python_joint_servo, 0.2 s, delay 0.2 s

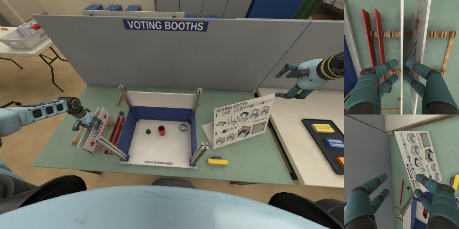R joints 113 89 -97 119 -101 79 32, 487 -396 479, 52 -7 -85, -85 0 -52, 56, tips 19 -37 131, 19 36 131, -19 36 131, -19 -36 131. L joints 77 68 -117 68 101 -52 -92, 433 518 133, -1 0 -100, 0 100 0, 16, tips 19 16 131, 19 -16 131, -19 -16 131, -19 16 131. Torso joints 810. Base. Camera 124 5 778, 55 4 -83, 7 -100 0
right.servo_j([1.975, 1.546, -1.689, 2.075, -1.769, 1.377, 0.558])
right.gripper.move(0.056)
right.move_thumb(0.019, -0.037, 0.131)
right.move_index(0.019, 0.036, 0.131)
right.move_middle(-0.019, 0.036, 0.131)
right.move_ring(-0.019, -0.036, 0.131)
left.servo_j([1.346, 1.185, -2.044, 1.195, 1.762, -0.911, -1.606])
left.gripper.move(0.016)
left.move_thumb(0.019, 0.016, 0.131)
left.move_index(0.019, -0.016, 0.131)
left.move_middle(-0.019, -0.016, 0.131)
left.move_ring(-0.019, 0.016, 0.131)
torso.move(0.810)
base.move(0.000, 0.000, 0.000)

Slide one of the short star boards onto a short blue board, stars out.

right.gripper.move(0.057)
right.move_index(0.019, 0.037, 0.131)
right.move_middle(-0.019, 0.037, 0.131)
right.move_ring(-0.019, -0.037, 0.131)
left.servo_j([1.343, 1.184, -2.044, 1.193, 1.762, -0.908, -1.607])
left.gripper.move(0.007)
left.move_thumb(0.019, 0.011, 0.131)
left.move_index(0.019, -0.012, 0.131)
left.move_middle(-0.019, -0.012, 0.131)
left.move_ring(-0.019, 0.012, 0.131)
